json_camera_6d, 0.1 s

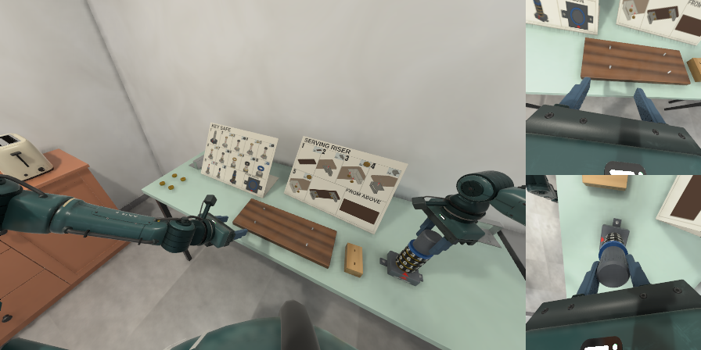R 472 190 500, 0 80 60, 7 -60 80, 45. L -97 169 586, 47 15 87, 79 36 -49, 78. Base. Camera 1404, 0 -80 -61
{"right": {"position": [0.472, 0.190, 0.500], "rotation": [-0.998, -0.038, 0.056, 0.068, -0.600, 0.797], "gripper": 0.045}, "left": {"position": [-0.097, 0.169, 0.586], "rotation": [0.387, -0.921, -0.053, 0.794, 0.362, -0.488], "gripper": 0.078}, "base": [0.000, 0.000, 0.000]}

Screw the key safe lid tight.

{"right": {"position": [0.472, 0.190, 0.499], "rotation": [-0.859, -0.291, 0.422, 0.512, -0.513, 0.689], "gripper": 0.035}, "left": {"position": [-0.097, 0.169, 0.586], "rotation": [0.387, -0.921, -0.054, 0.794, 0.362, -0.488], "gripper": 0.078}, "base": [0.000, 0.000, 0.000]}
